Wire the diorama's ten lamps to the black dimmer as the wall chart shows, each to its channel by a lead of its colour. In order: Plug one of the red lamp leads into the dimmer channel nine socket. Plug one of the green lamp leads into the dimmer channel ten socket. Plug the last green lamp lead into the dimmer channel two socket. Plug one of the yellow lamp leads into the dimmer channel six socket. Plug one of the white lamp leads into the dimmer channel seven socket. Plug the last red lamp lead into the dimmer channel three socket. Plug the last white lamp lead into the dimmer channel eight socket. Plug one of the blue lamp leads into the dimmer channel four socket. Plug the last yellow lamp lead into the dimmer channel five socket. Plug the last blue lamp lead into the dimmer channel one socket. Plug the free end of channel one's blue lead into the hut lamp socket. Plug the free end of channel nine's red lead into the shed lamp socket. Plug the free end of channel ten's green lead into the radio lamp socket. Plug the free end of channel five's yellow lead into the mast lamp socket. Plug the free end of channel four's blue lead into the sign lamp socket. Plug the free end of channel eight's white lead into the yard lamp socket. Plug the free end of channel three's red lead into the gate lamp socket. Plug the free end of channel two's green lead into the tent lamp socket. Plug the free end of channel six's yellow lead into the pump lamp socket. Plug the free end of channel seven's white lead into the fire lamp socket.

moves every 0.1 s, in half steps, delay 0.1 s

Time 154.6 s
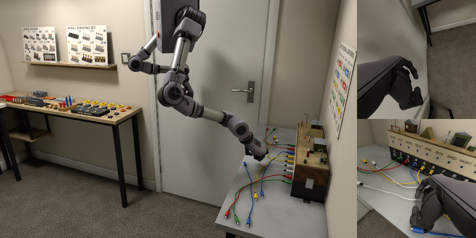C521 R587655519501591541596511473010t515528608i522564609m505543574r489540566l473537559e492573506 L507630673452587496413451488010t515471608i522436610m505456574r489460566l473462559e433560648

B500500450
B500500465
B500500485
hold
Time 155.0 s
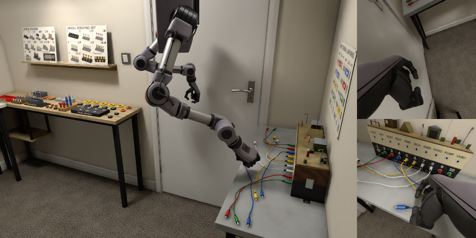C521 R576655507507591541591510461010t515528608i522564609m505543574r489540566l473537559e477572507 L517630671451587502413451499010t515471608i522436610m505456574r489460566l473462559e441560657

hold
hold
hold
R500500498
R500500496
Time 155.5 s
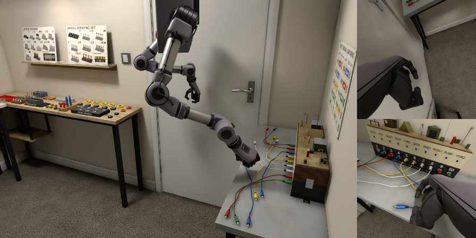C521 R576655507507591541592511461010t515528608i522564609m505543574r489540566l473537559e477573507 L517630671451587502413451499010t515471608i522436610m505456574r489460566l473462559e441560658

hold
hold
hold
R500516514500500498500
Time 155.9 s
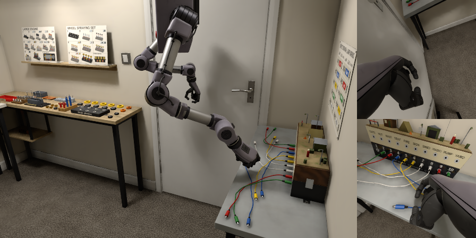C521 R576655507507591540591511461010t515528608i522564609m505543574r489540566l473537559e477572507 L517630671451587502413451499010t515471608i522436610m505456574r489460566l473462559e441560658

R503530526
R503540532500502500500
R503538526498502500500
R500534516
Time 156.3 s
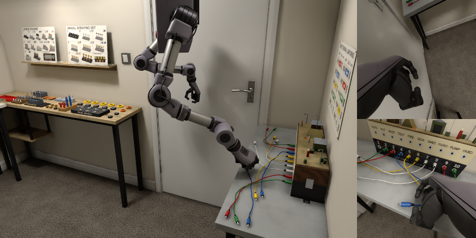C521 R576662513508591540591510460010t515528608i522564609m505543574r489540566l473537559e479577516 L517630671452587502413452499010t515471608i522436610m505456574r489460566l473462559e441560658

R500526506
hold
R500504500i500500501
R498504500t500501501
hold
